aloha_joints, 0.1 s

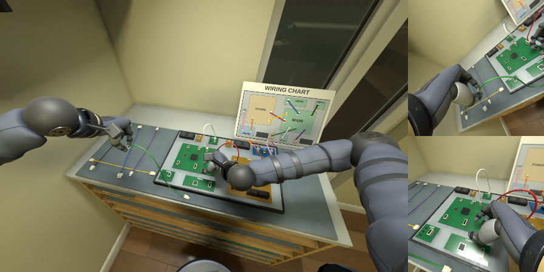R joints 74 42 -108 127 10 -67 141, 474 -49 98, 20 55 -81, 94 -34 0, 14, tips 15 26 125, 15 68 125, 6 43 74, -10 40 66, -21 39 59. L joints 78 62 -68 128 64 -78 45, 480 200 254, 2 5 -100, -94 34 0, 2, tips 15 -34 124, 16 -57 126, 6 -45 63, -10 -42 56, -22 -42 51. Torso joints 792. Base. Camera 131 -9 625, 70 -8 -71, -11 -99 0
[1.358, 1.081, -1.191, 2.242, 1.117, -1.355, 0.777, 0.02, 0.015, -0.034, 0.124, 0.016, -0.057, 0.126, 0.006, -0.045, 0.063, -0.010, -0.042, 0.056, -0.022, -0.042, 0.051, 1.294, 0.726, -1.888, 2.209, 0.178, -1.170, 2.461, 0.15, 0.015, 0.026, 0.125, 0.015, 0.068, 0.125, 0.006, 0.043, 0.074, -0.010, 0.040, 0.066, -0.021, 0.039, 0.059, 0.792, 0.000, 0.000, 0.000]

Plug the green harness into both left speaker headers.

[1.452, 1.030, -1.122, 2.249, 1.247, -1.462, 0.821, 0.00, 0.017, -0.045, 0.121, 0.018, -0.045, 0.122, 0.006, -0.045, 0.063, -0.011, -0.043, 0.056, -0.021, -0.042, 0.051, 1.294, 0.727, -1.888, 2.209, 0.177, -1.169, 2.461, 0.15, 0.015, 0.026, 0.125, 0.015, 0.068, 0.125, 0.006, 0.043, 0.074, -0.010, 0.041, 0.066, -0.021, 0.039, 0.059, 0.792, 0.000, 0.000, 0.000]
